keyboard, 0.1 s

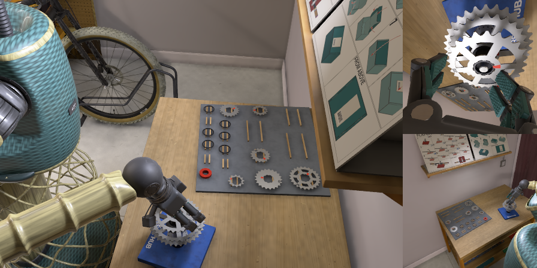R -33 878 667, 37 88 29, -64 1 77, 83. Camera 1044, 1 67 74, 100 -1 0

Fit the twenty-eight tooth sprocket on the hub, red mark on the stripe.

> f5 x10
